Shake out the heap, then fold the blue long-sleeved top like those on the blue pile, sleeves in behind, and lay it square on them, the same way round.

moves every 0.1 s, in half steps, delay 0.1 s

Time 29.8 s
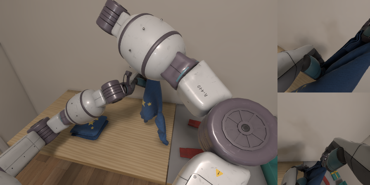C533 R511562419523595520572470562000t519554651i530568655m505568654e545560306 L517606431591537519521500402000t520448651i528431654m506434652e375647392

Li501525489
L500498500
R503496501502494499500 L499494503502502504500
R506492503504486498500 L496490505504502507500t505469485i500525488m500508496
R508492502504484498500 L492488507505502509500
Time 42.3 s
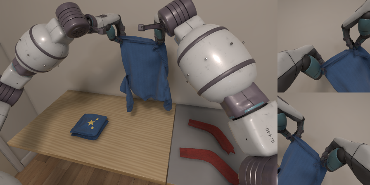C533 R522549427500585553501447585000t519554651i530568654m505568655e567579290 L478549438528582550460557428000t520448651i528431654m505434652e356584391

hold
hold
hold
hold
hold
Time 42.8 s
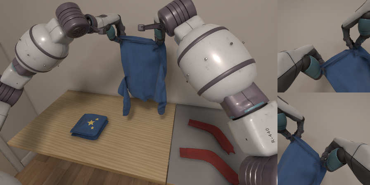C533 R522549427500585553501447585000t519554651i530568654m505568655e567579290 L478549438528582550460557428000t520448651i528431654m505434652e356584391

hold
hold
hold
hold
hold
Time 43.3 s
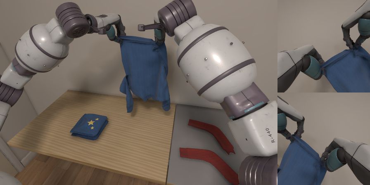C533 R522549427500585553501447585000t519554651i530568654m505568655e567579290 L478549438528582550460557428000t520448651i528431654m505434652e356584391

hold
R495500482497500499500 L492500481496502502500
R487500464493500499500 L486500462493502504500
R482498450493500499500e509486475 L482498450493502504500
R481500444493500499500e511484469 L480498447493500504500
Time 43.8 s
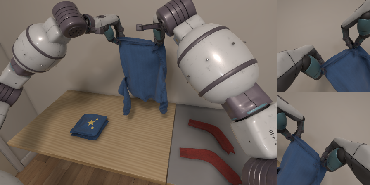C533 R520549422500587550501450587000t519554651i530568654m505568655e567578289 L477549433527584547458554427000t520448651i528431654m505434652e355583390

R483502443491500500500e512492471 L479502445491500505500
R481506444491500500500e511494474 L480506443489502506500
R480508443491500500500 L480506443489502506500
R478508439490500499500 L479506441491502505500
R477506437488500499500 L478506439492502507500e487486493
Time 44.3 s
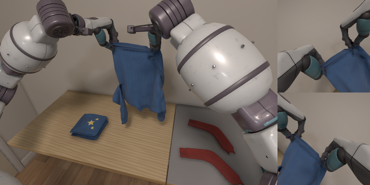C533 R514550406500590544501456590000t519554651i530568654m505568655e571576281 L471550417524588541456547424000t520448651i528431654m505434652e352581389

R480506438489500501500 L478508439492502507500e489484492
R480508438491500500500 L479508441489502506500e492486493
R479512441491500500500 L481510444489502506500e493490495
R482512446491500500500 L482510446491500505500
R481512449488500499500 L481512449492500507500
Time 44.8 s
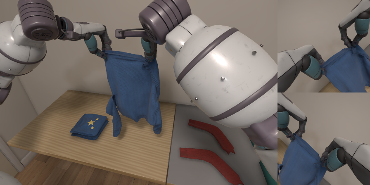C533 R509553390500593538501462593000t519554651i530568654m505568655e573575274 L465553401520592534452539421000t520448651i528431654m505434652e349578388

R482514450488498499500 L483512452490502507500
R484514454491498500500 L485512456489502506500
R488516461491500500500 L488514461491502505500
R489516467491500500500 L489516467491502505500
R492516473490500499500e503510505 L491516475491502505500e496496497
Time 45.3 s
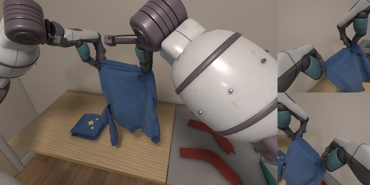C533 R504557377500595530501470595000t519554651i530568655m505568655e575575269 L461557388516595527450531419000t520448651i528431654m505434652e348577387

R493518479490500499500e502516512 L492516481491500505500
R495522487491500500500 L495520487493500504500
R497526490494500501500 L497526490496502505500
R500532491496500500500 L497532490497500504500
R500538491496500500500 L497536490496500502500
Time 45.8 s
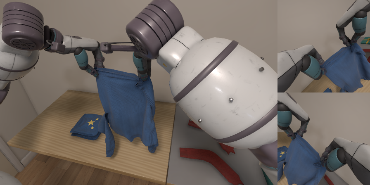C533 R503563373499597524501476597000t519554651i530568655m505568655e576578269 L460563384513597521448525418000t520448651i528431654m505434652e348578387

R498542492496500500500 L498542492496500502500e478504496
R497546495 L498546496496500502500e467494490
R498548496496500500500 L498546496496500502500e477502495
R500546496 L499546498496500502500e488516502
R504548503497500499500 L500548504496500502500e490520503
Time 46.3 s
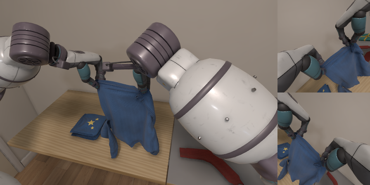C533 R502575371499598521501479598000t519554651i530568655m505568655e578583267 L459575382511598519448522418000t520448651i528431654m505434652e343579387

R502548508497500499500 L502546508496498502500e492524507
R503550514496500500500 L503548514e495528507
R506550519 L504550520498498501500e489528506
R507554526497500499500 L507554526496498502500
R509552529497500499500 L507552530
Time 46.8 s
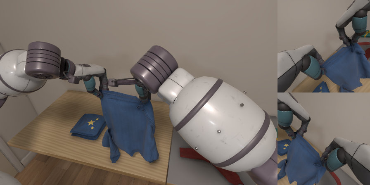C533 R503588374499598519501481598000t519554651i530568655m505568655e580589267 L460589385510598517449519416000t520448651i528431654m505434652e341586388

R509550529 L508550532498498501500
R509548529497500499500 L508548532498496501500
R508546532e502516508 L508546532
R510544535 L507544535500498500500
R509544538 L509544541498498501500
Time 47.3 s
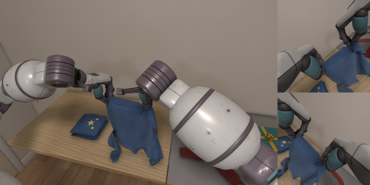C533 R506601382499599517501483599000t519554651i530568655m505568655e580595270 L463602393508599515450517415000t520448651i528431654m505434652e340594390

R512544543497500499500 L510544544498498501500
R515542549 L513542550500498500500
R514540551 L513540552500496500500e499518503
R514540551e493516524 L513540552
R516540550500500500500 L515538553500498500500
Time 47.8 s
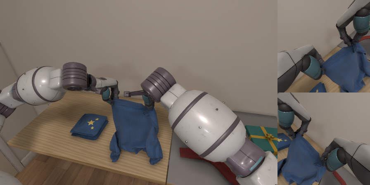C533 R508613395499599515501485599000t519554651i530568655m505568655e579600276 L466613406507599514453515413000t520448651i528431654m505434652e340601391

R515538553500500500500 L513538554500498500500e511542508
R515542553 L513542554498498501500e511544508
R515540553499500498500 L513544554e509528504
R516542550 L513542552500496500500
R512542548499500498500e491504521 L512542551500496500500
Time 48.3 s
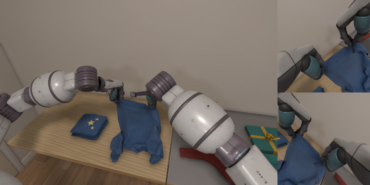C533 R512624409499599513501487599000t519554651i530568655m505568655e577604283 L469624420506599512454513412000t520448651i528431654m505434652e343609393

R514542547497500499500e488502525 L513542550500498500500
R512542548e487512527 L512544548498498501500
R513544550497500499500e485516531 L513544550498498501500
R515544549e486516528 L512544551498498501500
R514544547 L512544551498498501500
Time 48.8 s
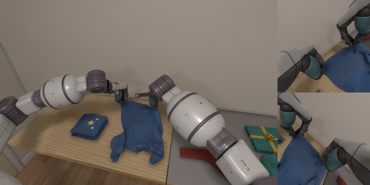C533 R516636422499599510500490599000t519554651i530568655m505568655e573607291 L473636433505599510456511411000t520448651i528431654m505434652e346614394

R514546547497500499500 L511546549498496501500
R515544549 L512544548
R514544547497502499500 L512544548498498501500
R514544547 L512544548498498501500e520514503
R514542547499500498500 L512542548498498501500e520510503
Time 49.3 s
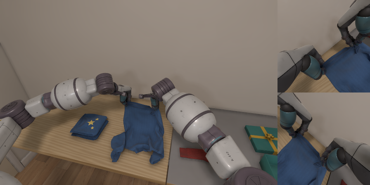C533 R519648434499600508501492600000t519554651i530568655m505568655e568612300 L476648446503600507458508410000t520448651i528431654m505434652e351620395

R513544545497500499500 L511544546498498501500
R513544545 L510546547498496501500
R514544547497502499500 L511546549498496501500
R514544547496502500500 L512544548496496502500
R514544547496502500500 L511544549496496502500
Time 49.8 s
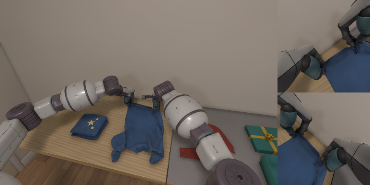C533 R522660446499600504501496600000t519554651i530568655m505568655e561617309 L480660458502600504460505409000t520448651i528431654m505434652e358625395

R513542545497504499500 L511544546498496501500e530510502
R512540543496504497500 L510542544498496501500
R512538539496502497500 L509536541497496499500
R510536535497502499500 L507534537496496502500
R510532531 L507530535
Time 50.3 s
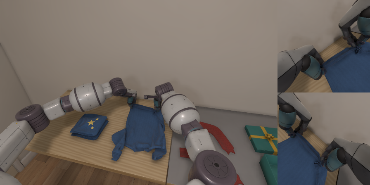C533 R525672458499600500503500600000t519554651i530568655m505568655e552622319 L482671469500600500463500407000t520448651i528431654m505434652e367628396

R508526527 L509528529500498500500
R508522523 L504524525502496499500
R505518518 L503518519
R505510509 L499510512
hold
